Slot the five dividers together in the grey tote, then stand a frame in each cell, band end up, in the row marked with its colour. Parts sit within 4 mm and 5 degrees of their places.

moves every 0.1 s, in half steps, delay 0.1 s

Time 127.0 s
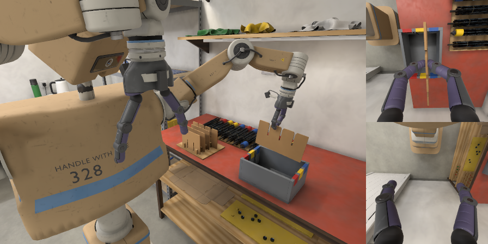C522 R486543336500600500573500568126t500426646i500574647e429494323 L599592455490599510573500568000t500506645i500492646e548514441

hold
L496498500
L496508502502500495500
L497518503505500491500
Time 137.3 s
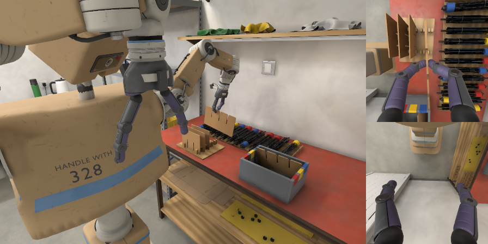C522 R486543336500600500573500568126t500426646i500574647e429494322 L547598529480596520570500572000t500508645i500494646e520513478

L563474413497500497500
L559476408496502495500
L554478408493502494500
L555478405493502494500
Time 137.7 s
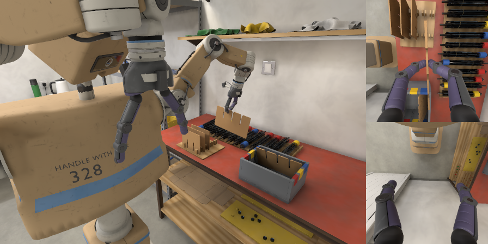C522 R486543336500600500573500568126t500426646i500574647e429494322 L561593511481596519570499572000t500508645i500494646e526509471

L555480405493502494500
L551484405494504496500
L549488401
L546492398497502497500
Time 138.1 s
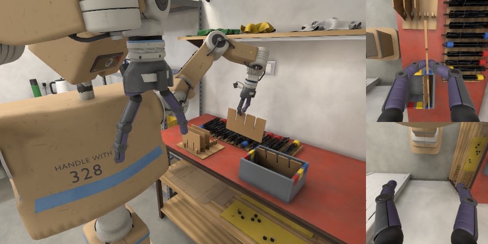C522 R486543336500600500573500568126t500426646i500574647e429494322 L572590491485597516571500570000t500508645i500494646e530507464

L543494397496502495500
L540498399
L536502396
L534508396497502499500
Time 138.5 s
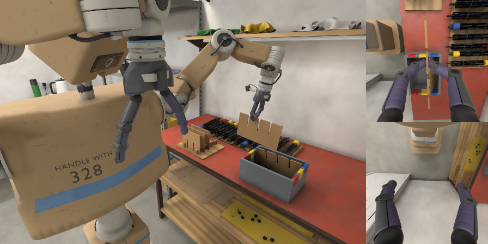C522 R486543336500600500573500568126t500426646i500574647e429494323 L582589470486598515572500569000t500508645i500494646e536506455

L529510403
L522508419
L513504444
L505502472
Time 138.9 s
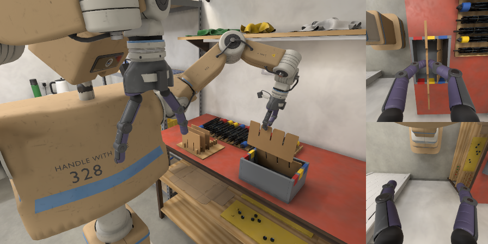C522 R486543336500600500573500568126t500426646i500574647e429494323 L589592450486598515573500568000t500508645i500494646e543508445

L500498489
hold
hold
hold
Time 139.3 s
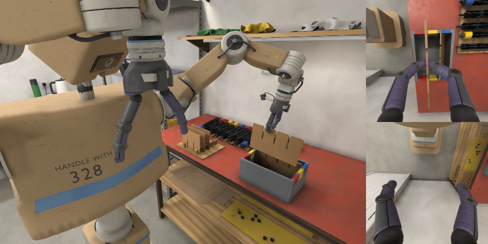C522 R486543336500600500573500568126t500426646i500574647e429494323 L590592446487598514573500568000t500508645i500494646e544508443

hold
L494496502
hold
L494496502
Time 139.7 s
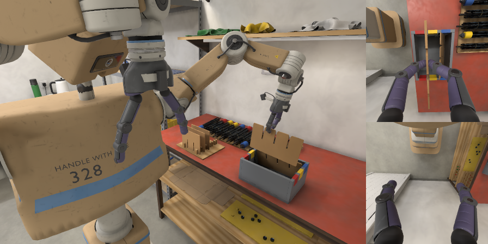C522 R486543336500600500573500568126t500426646i500574647e429494323 L590592446487598514573500568000t500508645i500494646e544508443

hold
hold
hold
L497512497
L497526493497500499500
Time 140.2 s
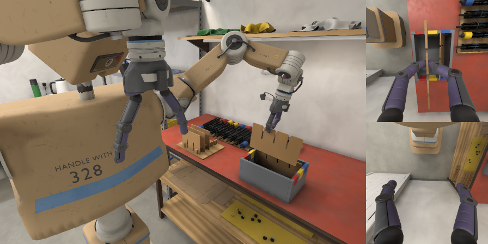C522 R486543336500600500573500568126t500426646i500574647e429494323 L590592447487598514573500568000t500508645i500494646e544508443

L498530494
L497524497
L497518499
L497512499
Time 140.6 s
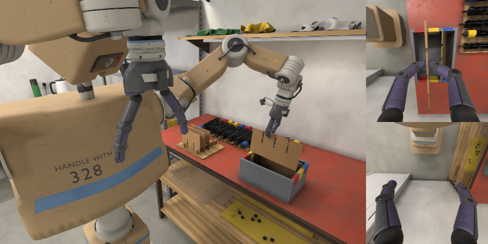C522 R486543336500600500573500568126t500426646i500574647e429494323 L590598446487598513573501568000t500508645i500494646e545511445

L498508496
L500506496
L500506496
L499508498
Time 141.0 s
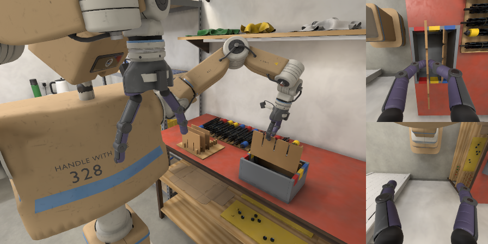C522 R486543336500600500573500568126t500426646i500574647e429494323 L590601445487598513573501568000t500508645i500494646e546513445

L496514500
L494520502499500498500
L491526504497500497500
L492528506496500495500
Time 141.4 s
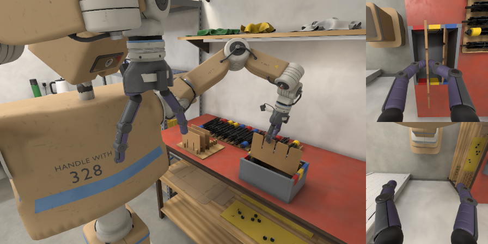C522 R486543336500600500573500568126t500426646i500574647e429494323 L590605445487598513573501568000t500508645i500494646e547515446

L490532507495500493500
L490530507496500495500
L491518504497500497500
hold
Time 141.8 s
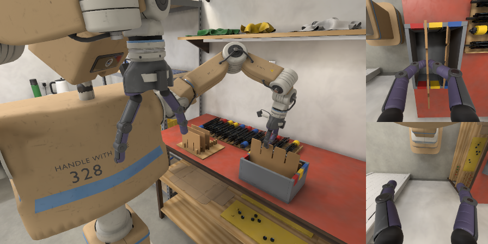C522 R486543336500600500573500568126t500426646i500574647e429494323 L589612446490599510573501568000t500508645i500494646e546518453

hold
hold
L496512502
L496532502
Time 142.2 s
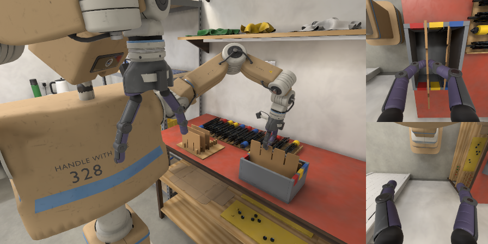C522 R486543336500600500573500568126t500426646i500574647e429494323 L589613446490599509573501568000t500508645i500494646e546519454

L496544502
L496546502
L497536499
L497524499
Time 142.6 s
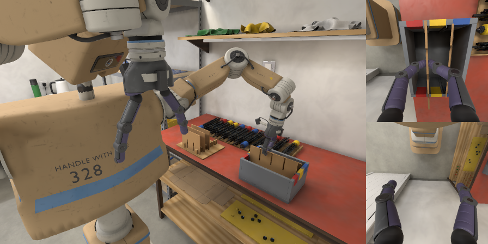C522 R486543336500600500573500568126t500426646i500574647e429494323 L589621447490599509573501568000t500508645i500494646e549524454

L496516500
L496512500
hold
hold
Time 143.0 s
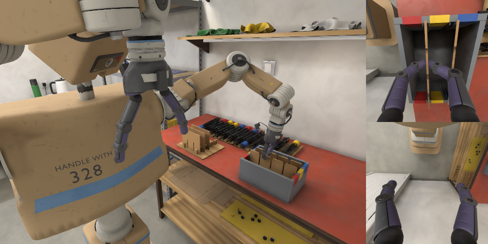C522 R486543336500600500573500568126t500426646i500574647e429494323 L589626446490599509573501568000t500508645i500494646e550526454

hold
Lt500486493i500520490
Lt500495498i500507497
L496494502t500501500i500499500
Lt500503500i500497500
L496494502t500505500i500496500
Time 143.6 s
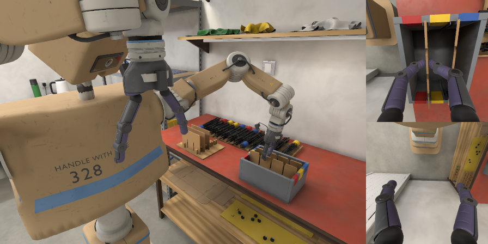C522 R486543336500600500573500568126t500426646i500574647e429494323 L589626446490599509573501568001t500510646i500492647e550527454

L496488500t500506500i500494500
L494470502503500501500t500504500
L493452505503500503500
L485448517510502509500
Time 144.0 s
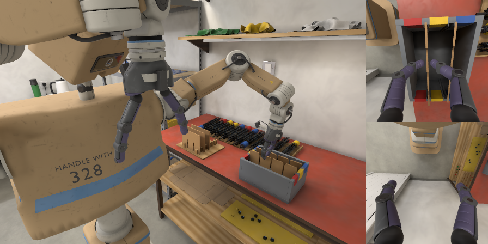C522 R486543336500600500573500568126t500426646i500574647e429494323 L589623447490599510573500568012t500515646i500486646e549525454

L474460531519504518500
L461474551529508527500
L448486567538510534500
L434492584541510535500
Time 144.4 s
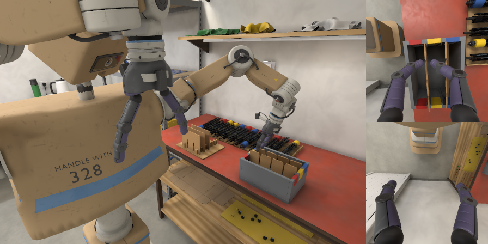C522 R486543336500600500573500568126t500426646i500574647e429494323 L584616455478594525575501566013t500515646i500486647e550521446

L423496595540508533500
L420498599532506525500
L415500603526504521500
L415502603520502516500
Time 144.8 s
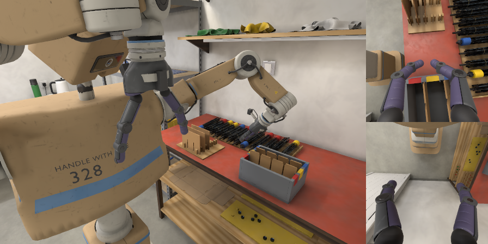C522 R486543336500600500573500568126t500426646i500574647e429494323 L569616475461578549579500562013t500515646i500485647e553523439

L417504602515502511500
L416506600512502508500
L416506600509500507500
L418506598509500505500
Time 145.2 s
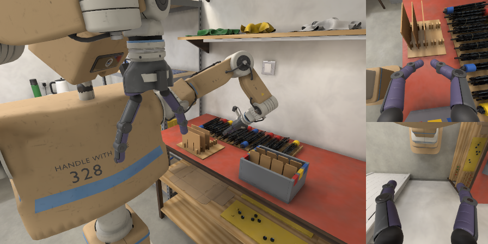C522 R486543336500600500573500568126t500426646i500574647e429494323 L552617496456570556579501561013t500515646i500485647e550524450

L418506598508500503500
L418506598506500504500
L419504597
L423502591498498496500
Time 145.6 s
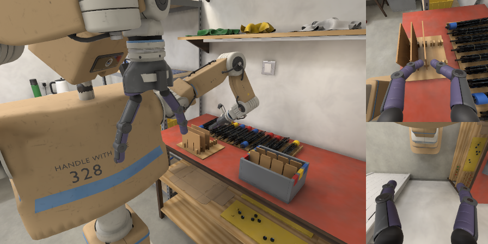C522 R486543336500600500573500568126t500426646i500574647e429494322 L536619516453566559579501562013t500515646i500485647e546524460

L429500584492498492500
L439496567486498487500
L452492551479498481500
L466488532469498472500
